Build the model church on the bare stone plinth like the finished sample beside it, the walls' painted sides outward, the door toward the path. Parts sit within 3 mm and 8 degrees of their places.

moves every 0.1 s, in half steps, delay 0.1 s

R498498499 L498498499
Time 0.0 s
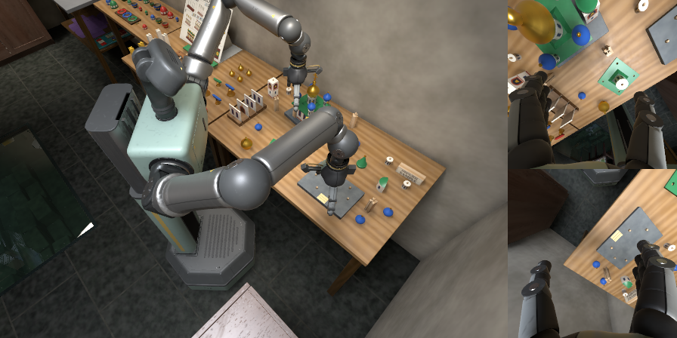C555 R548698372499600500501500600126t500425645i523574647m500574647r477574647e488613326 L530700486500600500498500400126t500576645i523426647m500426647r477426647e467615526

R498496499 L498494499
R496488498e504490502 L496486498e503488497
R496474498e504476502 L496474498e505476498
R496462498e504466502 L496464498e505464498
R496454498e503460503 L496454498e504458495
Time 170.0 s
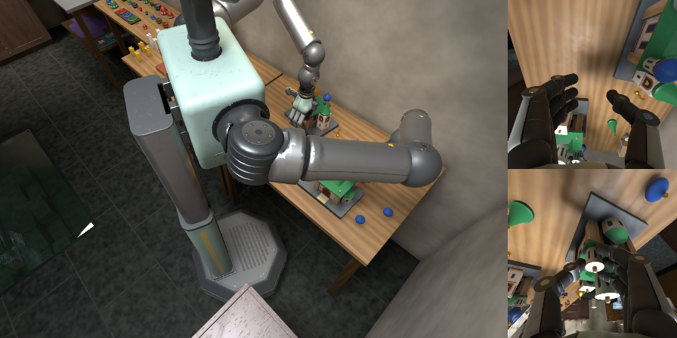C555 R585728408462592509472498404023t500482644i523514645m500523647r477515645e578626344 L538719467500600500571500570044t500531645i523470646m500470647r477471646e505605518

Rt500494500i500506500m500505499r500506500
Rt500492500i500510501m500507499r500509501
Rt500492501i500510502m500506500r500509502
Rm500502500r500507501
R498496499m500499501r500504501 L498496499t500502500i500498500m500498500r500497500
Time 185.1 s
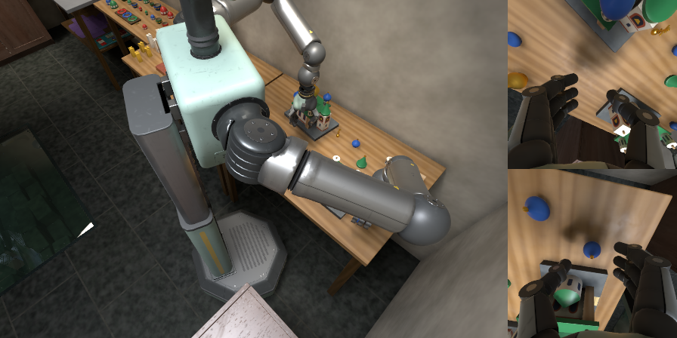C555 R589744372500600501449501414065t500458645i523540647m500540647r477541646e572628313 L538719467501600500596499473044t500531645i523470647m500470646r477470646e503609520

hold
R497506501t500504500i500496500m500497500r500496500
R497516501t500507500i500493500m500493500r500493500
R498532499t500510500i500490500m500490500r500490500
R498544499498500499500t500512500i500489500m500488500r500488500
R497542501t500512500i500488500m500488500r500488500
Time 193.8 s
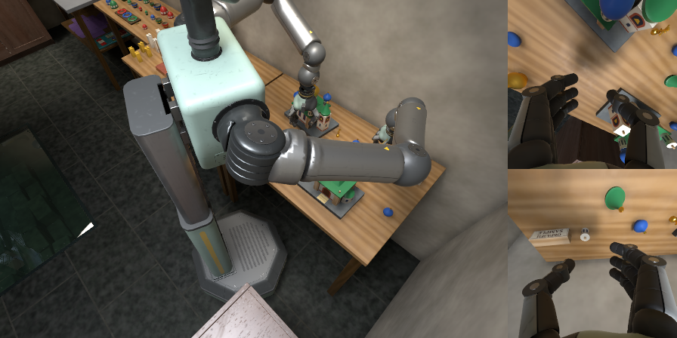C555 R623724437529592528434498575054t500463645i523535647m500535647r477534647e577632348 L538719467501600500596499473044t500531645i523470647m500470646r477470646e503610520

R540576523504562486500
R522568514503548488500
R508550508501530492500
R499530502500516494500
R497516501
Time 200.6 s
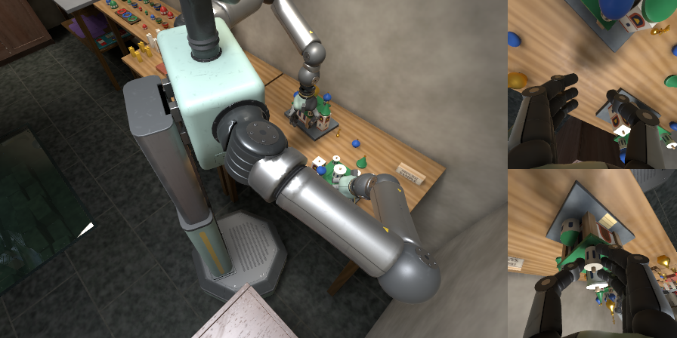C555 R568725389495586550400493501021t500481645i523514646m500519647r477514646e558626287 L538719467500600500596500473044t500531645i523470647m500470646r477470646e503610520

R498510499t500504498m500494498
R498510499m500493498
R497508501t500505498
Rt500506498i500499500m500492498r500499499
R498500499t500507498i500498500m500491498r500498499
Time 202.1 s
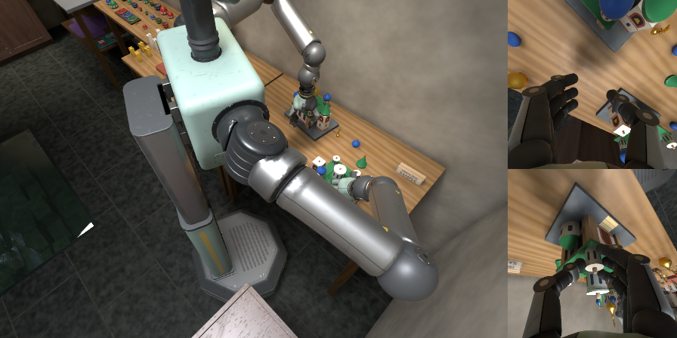C555 R568728389495586550400493501024t500481644i523515646m500522647r477515645e559628288 L538719467500600500596500473044t500531645i523470647m500470646r477470646e503610520

Rt500491501i500511501r500511501
R497498501m500503500
hold
Rm500499500r500503500
R499498502
Ri500501500r500501500
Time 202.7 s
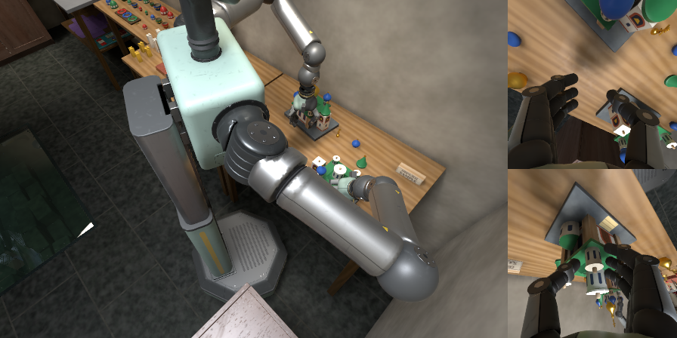C555 R568728389495586550400493501038t500472645i523526647m500528647r477526646e559628288 L538719467501600500596500473044t500531645i523470647m500470646r477470646e503610520

R497498501r500501500
R497488501t500496500i500505500m500503500r500504500
R497474501t500492500i500508500m500507500r500508500
R506450500496500498500t500489500i500511500m500510500r500511500
R518430499490500498500t500488500i500511500m500511500r500511500
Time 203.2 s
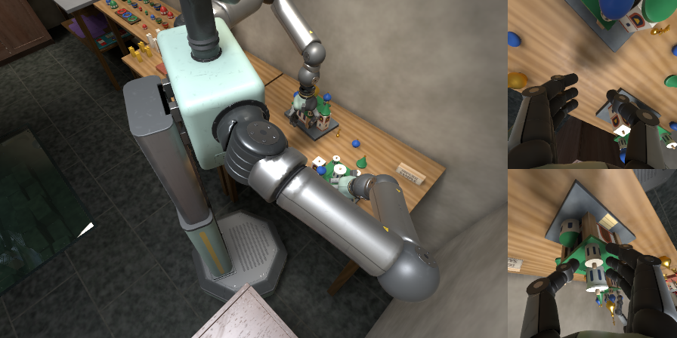C555 R568725390495586550400493501043t500469645i523530647m500530647r477530646e559627288 L538719467500600500596500473044t500531645i523470647m500470646r477470646e503610520

R541438495486500498500e524462521
R569462490481500499500
R590492486477498499500
R598518482475498498500t500499500
R599534481473500497500
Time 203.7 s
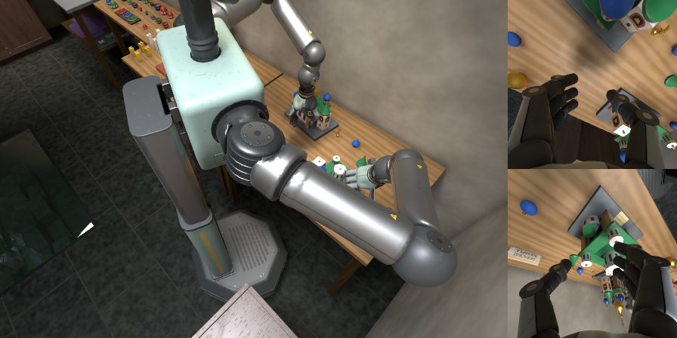C555 R583714387496593537400495502064t500458645i523540647m500540647r477540646e565619294 L538719467501600500596499473044t500531645i523470647m500470646r477470646e503610520

R596544482471500497500
R591552484472498495500
R585562483472498495500e537516604
R569570485476500496500e528524600
R552574489480500496500
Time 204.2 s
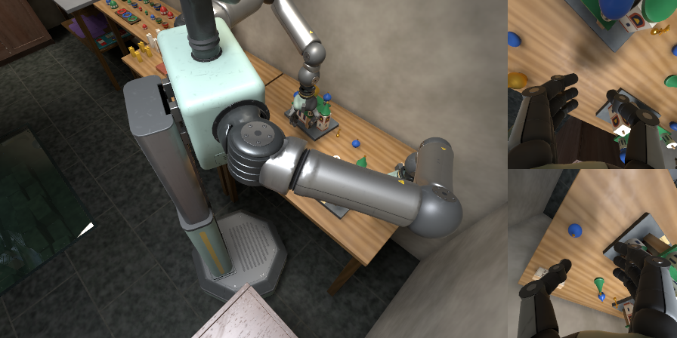C555 R609728382498599513400498501065t500458645i523540647m500540647r477540646e575621317 L538719467501600500596500473044t500531645i523470647m500470646r477470646e503610520

R531566493486500496500
R512546496493500497500
R501526498
R496516498499500497500
R496508498498500499500
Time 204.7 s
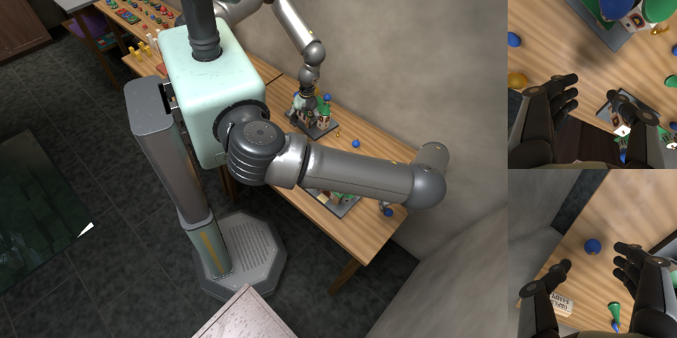C555 R617742381499600502400499502065t500458645i523540647m500540647r477540646e577629331 L538719467501600500596500473044t500531645i523470647m500470646r477470646e503610520

hold
hold
hold
hold
R496506498t500502500i500498500m500498500r500497500
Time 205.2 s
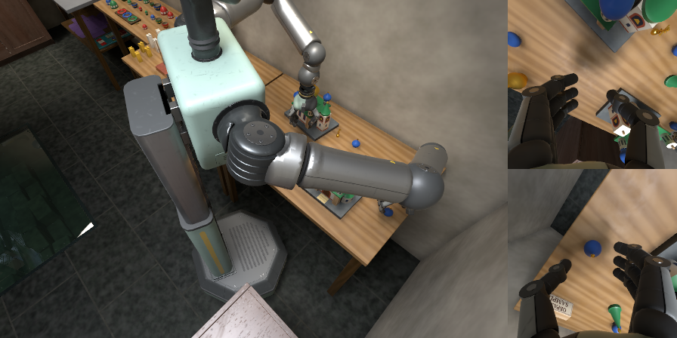C555 R617744381499600501400499502065t500458645i523540647m500540647r477540646e577630332 L538719467501600500596500473044t500531645i523470647m500470646r477470646e503610520

R496516498t500506500i500494500m500494500r500494500
R496530498t500509500i500491500m500491500r500491500
R498540499t500512500i500489500m500489500r500489500
R498540499t500512500i500488500m500488500r500488500
R498532499i500493500m500493500r500493500
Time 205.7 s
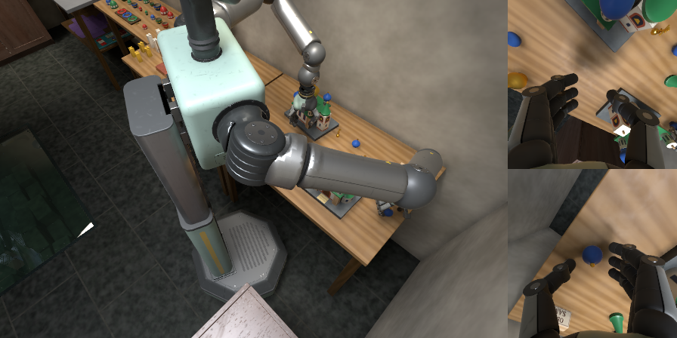C555 R617752380499600501400499502047t500466645i523531647m500531647r477531646e576634335 L538719467501600500596500473044t500531645i523470647m500470646r477470646e503610520

R498522499t500504499i500498500m500498500r500498500
R498512499t500501500i500499500m500499500r500500501
R498506499t500504500i500496500m500496500r500497500
R496506498t500503500i500498500m500498500r500499500
Rt500506498i500497499m500497499r500497499
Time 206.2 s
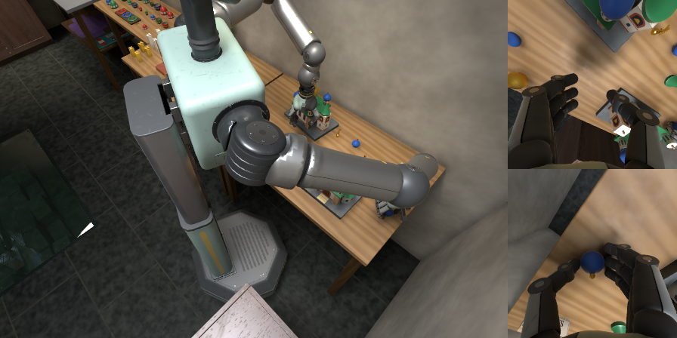C555 R617756380499600501400499502035t500473645i523525647m500526647r477525647e575638338 L538719467501600500596499473044t500531645i523470647m500470646r477470646e503610520

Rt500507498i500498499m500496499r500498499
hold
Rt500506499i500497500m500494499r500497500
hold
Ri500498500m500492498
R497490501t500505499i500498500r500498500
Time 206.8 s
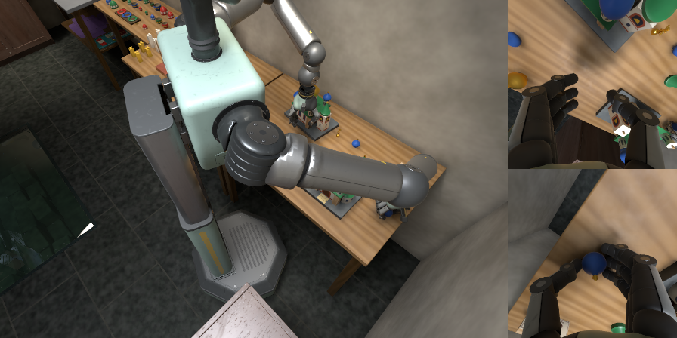C555 R617757380499600501400499502032t500477644i523521646m500526647r477522646e575638338 L538719467501600500596500473044t500531645i523470647m500470646r477470646e503610520

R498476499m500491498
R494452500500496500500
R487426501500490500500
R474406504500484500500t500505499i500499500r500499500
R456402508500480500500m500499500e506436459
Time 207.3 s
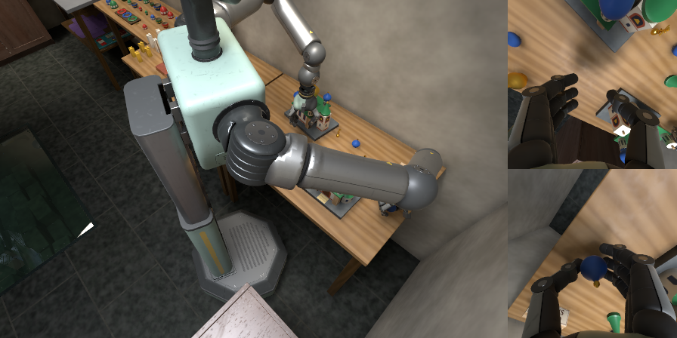C555 R616747381500600501400500498024t500479644i523519646m500521646r477520646e576632333 L538719467500600500596500473044t500531645i523470647m500470646r477470646e503610520

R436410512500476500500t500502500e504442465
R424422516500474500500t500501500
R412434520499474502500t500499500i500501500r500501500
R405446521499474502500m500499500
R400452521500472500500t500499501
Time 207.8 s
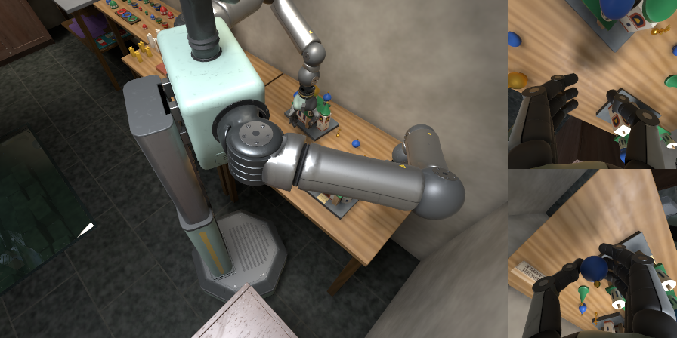C555 R599725384500600501403501476023t500480644i523519646m500521646r477520646e577617321 L538719467500600500596500473044t500531645i523470647m500470646r477470646e503610520

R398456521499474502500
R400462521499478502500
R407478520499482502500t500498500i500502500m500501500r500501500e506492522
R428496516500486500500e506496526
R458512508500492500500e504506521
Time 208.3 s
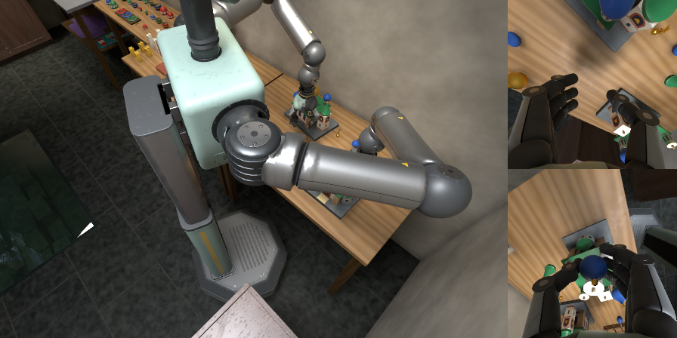C555 R575715389500600501410501457024t500479645i523520646m500520646r477520646e577613321 L538719467501600500596500473044t500531645i523470647m500470646r477470646e503610520

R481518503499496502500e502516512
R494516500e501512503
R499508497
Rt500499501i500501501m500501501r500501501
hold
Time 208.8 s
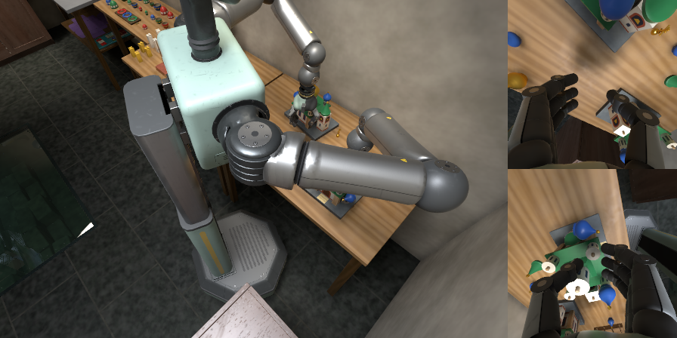C555 R567718390500600501413500451026t500477645i523522646m500521646r477521646e578615324 L538719467500600500596500473044t500531645i523470647m500470646r477470646e503610520

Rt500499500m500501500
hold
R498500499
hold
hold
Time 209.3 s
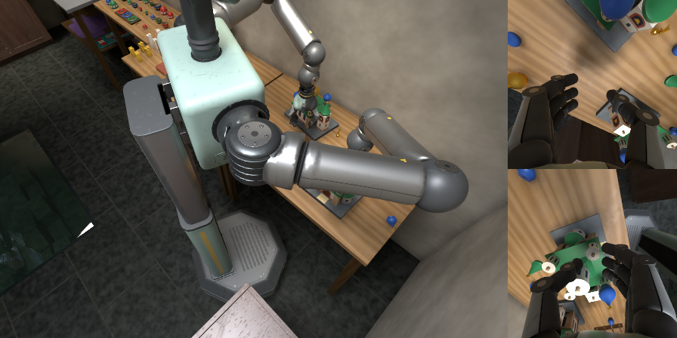C555 R567718390500600501413500452028t500476645i523523647m500522646r477522647e578615324 L538719467501600500596499473044t500531645i523470647m500470646r477470646e503610520

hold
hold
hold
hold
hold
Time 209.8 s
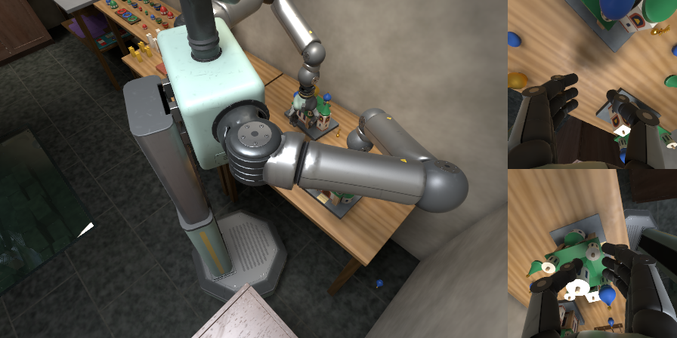C555 R567718390500600501413500452028t500476645i523523647m500522646r477522647e578615324 L538719467501600500596499473044t500531645i523470647m500470646r477470646e503610520

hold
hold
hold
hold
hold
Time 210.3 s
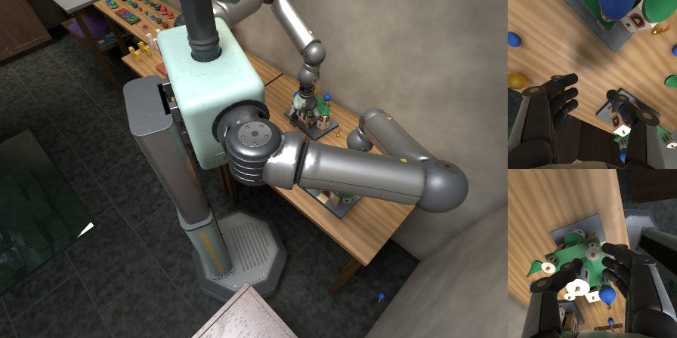C555 R567718390500600501413500452028t500476645i523523647m500522646r477522647e578615324 L538719467501600500596500473044t500531645i523470647m500470646r477470646e503610520

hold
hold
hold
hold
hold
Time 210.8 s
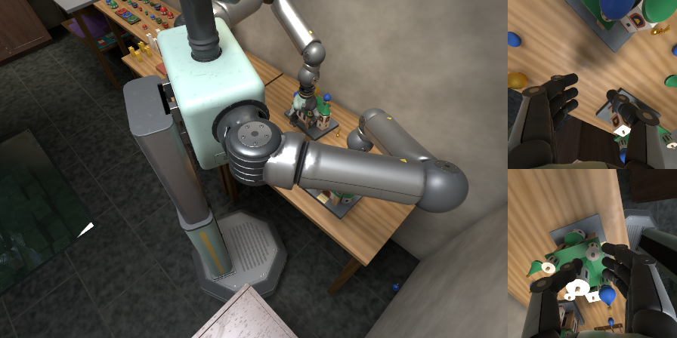C555 R567718390500600501413500452028t500476645i523523647m500522646r477522647e578615324 L538719467501600500596500473044t500531645i523470647m500470646r477470646e503610520

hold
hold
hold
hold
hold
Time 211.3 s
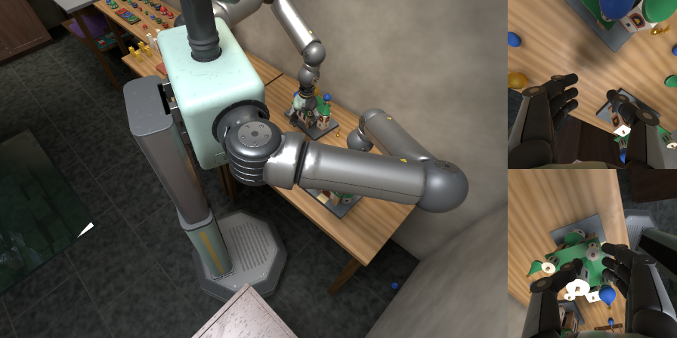C555 R567718390500600501413500452028t500476645i523523647m500522646r477522647e578615324 L538719467501600500596500473044t500531645i523470647m500470646r477470646e503610520

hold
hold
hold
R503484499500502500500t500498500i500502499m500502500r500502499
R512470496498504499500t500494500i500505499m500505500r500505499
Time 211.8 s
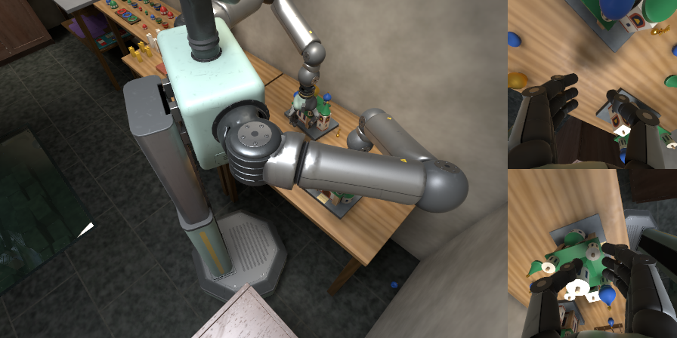C555 R567718390500600501413500452028t500476645i523523647m500522646r477522647e578615324 L538719467501600500596500473044t500531645i523470647m500470646r477470646e503610520

R540464488497510503500t500491500i500508500m500509500r500509500
R569462479494518504500t500489500i500511500m500511500r500511500e499454497 Le503502499
R591470473491522505500t500488500i500512500m500512500r500512500e501454507
R603482471491526507500t500487500i500512500m500512500r500512500e503474514
R606492468490528509500t500487500i500512500m500512500r500512500e506476528
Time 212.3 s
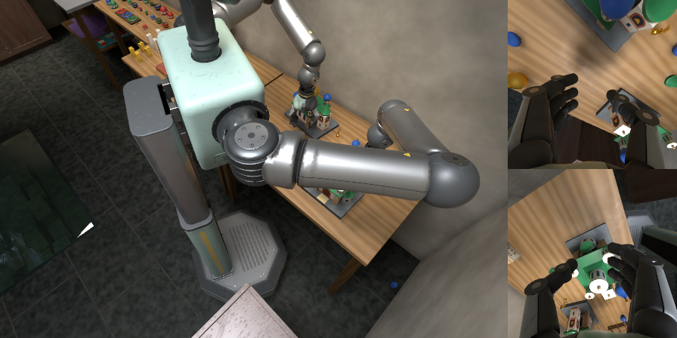C555 R581710386497600496407496463049t500466645i523533646m500533646r477533646e577607323 L538719467501600500596499473044t500531645i523470647m500470646r477470646e503610520

R604494469491526507500t500488500i500512500m500511500r500512500e507484540
R598498473493522506500t500491500i500508500m500508500r500508500e508496544
R580508475494518504500
R555514482497512503500
R525518491497506501500
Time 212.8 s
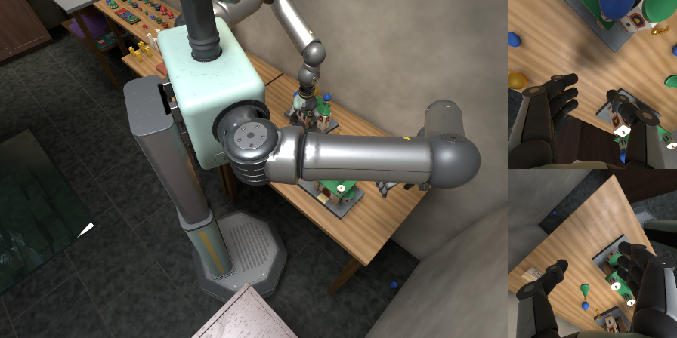C555 R608710379488599491402486485078t500452645i523547647m500547647r477547647e579604331 L538719467500600500596500473044t500531645i523470647m500470646r477470646e503610520

R509516495498504499500
R501510498
hold
hold
hold
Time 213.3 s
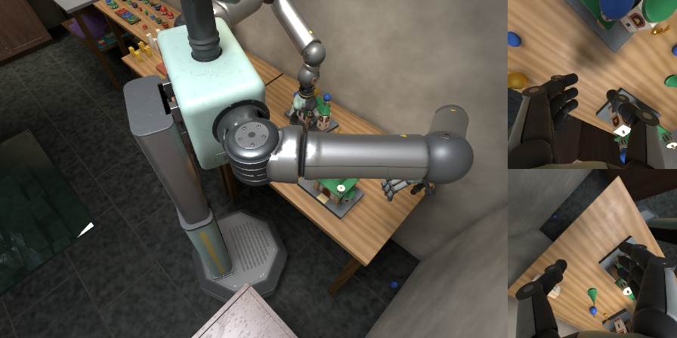C555 R612713378486599490402485488079t500451645i523547647m500548647r477547647e579607334 L538719467501600500596499473044t500531645i523470647m500470646r477470646e503610520

hold
hold
R502490494501496498500t500497500i500503500m500503500r500503500
R511482485499492497500t500494500i500506500m500506500r500506500
R530490465498482495500t500491500i500510500m500509500r500510500
R546506446497472492500t500489500i500511500m500511500r500511500
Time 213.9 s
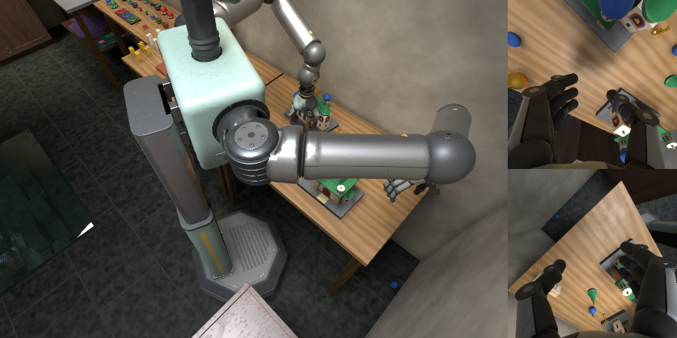C555 R615711376489599489402487484086t500448645i523551647m500551647r477551647e579606334 L538719467501600500596499473044t500531645i523470647m500470646r477470646e503610520

R559518431496462490500t500487500i500512500m500512500r500512500
R562528428495454487500t500488500i500512500m500512500r500512500
R562540430495452485500t500489500i500511500m500511500r500511500e497528486
R555552436497454486500t500489500i500508500m500508500r500508500e497546475
R539560449498462488500i500507500m500507500r500507500e496552479
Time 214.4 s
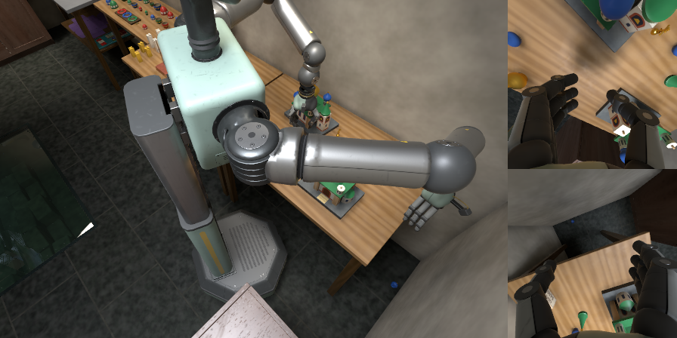C555 R632719358504599484415496448119t500432645i523569647m500569647r477569647e579608330 L538719467501600500596500473044t500531645i523470647m500470646r477470646e503610520

R525560467498472490500t500494500r500504500e494542493
R511544485499482493500e497532501
R502530496500490496500e498526504
R499514502502496496500e499518502
R497508501501498498500e497516501
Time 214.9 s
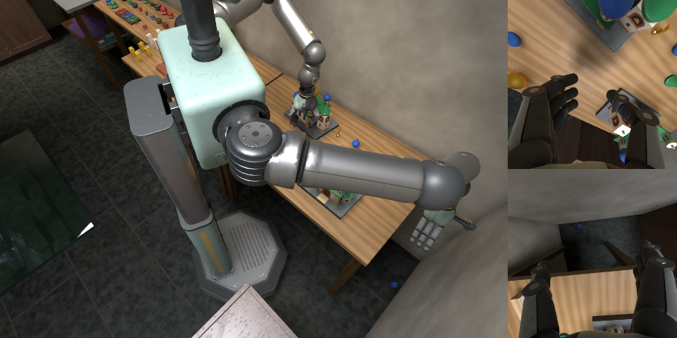C555 R637732352513598485426500432126t500424645i523574647m500574647r477574647e578617326 L538719467501600500596500473044t500531645i523470647m500470646r477470646e503610520

R496502498
R496500498
hold
hold
hold
L493486501500498500500t500504500i500497500m500497500r500496500
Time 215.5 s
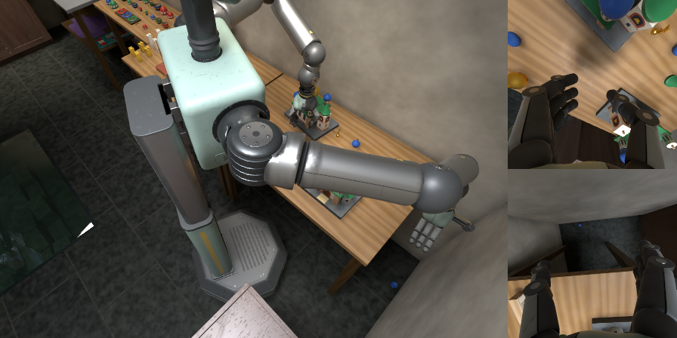C555 R638733352514598486427501432126t500424645i523574647m500574647r477574647e578619325 L538719467501600500596500473044t500531645i523470647m500470646r477470646e503610520

L484476506500494500500t500507500i500493500m500493500r500493500
L462478523500488500500t500510500i500490500m500490500r500490500
L436488540500480500500t500509500m500491500
L416502550500472500500r500494500
L410514556500466500500i500497500r500497500
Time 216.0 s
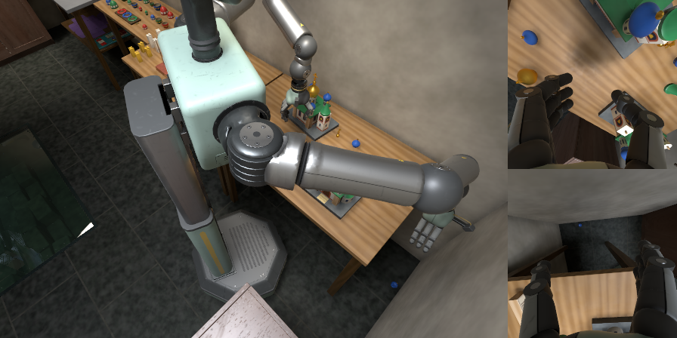C555 R638733352514598486427501432126t500424645i523574647m500574647r477574647e578619325 L531715472500600500598500481060t500539645i523462647m500462646r477462647e495608526

L409522557500462500500
L410524554500460500500e400514538
L411530552500460500500e390524530
L414536551500460500500e382534523
L419548549500462500500
